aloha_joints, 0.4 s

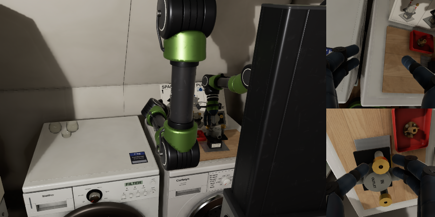R joints -14 44 32 9 -109 14, 627 -73 135, 9 1 -100, 100 0 9, 36, tips 0 -27 145, 12 26 147, -12 26 147. L joints 6 -9 102 57 -61 65, 564 174 183, 67 -6 -74, 13 -97 19, 67, tips 0 43 146, 12 -41 146, -12 -42 147. Torso joints 837. Base. Camera -576 375 772, 91 -15 -40, -15 -99 3
[0.109, -0.152, 1.788, 0.992, -1.062, 1.139, 0.53, 0.000, 0.043, 0.146, 0.012, -0.041, 0.146, -0.012, -0.042, 0.147, -0.239, 0.767, 0.558, 0.151, -1.907, 0.237, 0.28, 0.000, -0.027, 0.145, 0.012, 0.026, 0.147, -0.012, 0.026, 0.147, 0.837, 0.000, 0.000, 0.000]

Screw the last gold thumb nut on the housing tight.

[0.109, -0.152, 1.788, 0.993, -1.062, 1.139, 0.54, 0.000, 0.043, 0.145, 0.012, -0.042, 0.147, -0.012, -0.043, 0.147, -0.334, 0.701, 0.681, -0.463, -1.812, -0.823, 0.28, 0.000, -0.026, 0.145, 0.012, 0.025, 0.147, -0.012, 0.025, 0.147, 0.837, 0.000, 0.000, 0.000]
